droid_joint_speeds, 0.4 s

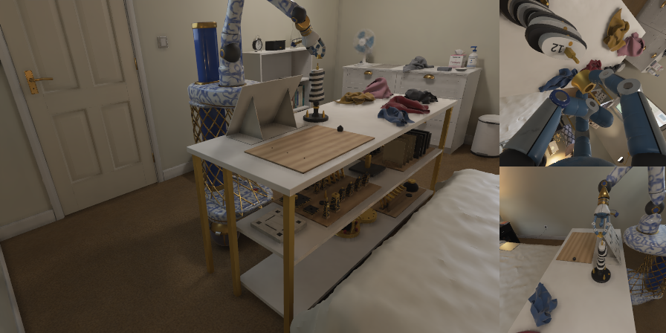R joints 5 11 33 117 44 42 -92, 399 320 1111, 1 63 -77, 2 77 63, 28, tips 0 28 102, 17 8 148, -17 8 148. Torso joints 583. Base. Camera 1457 -1092 1249, -70 59 -40, 66 75 -5

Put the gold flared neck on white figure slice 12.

[0.00, 0.02, 0.03, 0.07, 0.04, -0.05, -0.10, 0.91, 0.000, 0.000, 0.000, 0.000, 0.000, 0.000, 0.000, 0.000, 0.000, 0.000, 0.000, 0.000, 0.000]
